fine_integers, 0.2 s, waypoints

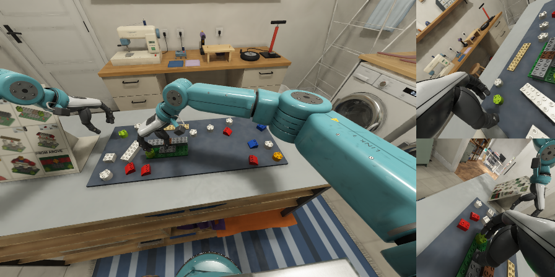R 497 131 938, 1 1 -100, 7 100 1, 42, tips 14 18 124, 24 75 125, 6 75 125. L 593 328 976, -1 0 -100, -94 35 1, 44, tips 15 -18 124, 24 -76 125, 6 -77 125. Base. Head -7 47. Camera 165 -9 1317, 68 -8 -73, -12 -99 0
49662,13137,93797,1080,31266,136,4160,1448,1833,12428,2387,7513,12495,628,7473,12472,59264,32797,97550,17901,-25670,-119,4386,1535,-1763,12394,2386,-7614,12525,609,-7684,12476,0,0,0,-1198,8217

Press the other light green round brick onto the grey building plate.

47723,8017,95097,1493,31343,9,4200,1456,1811,12429,2379,7524,12489,656,7489,12466,62287,31729,93950,17409,-26164,59,4577,1541,-1672,12405,2384,-7697,12542,606,-7770,12489,-2,4,1,-1173,8219
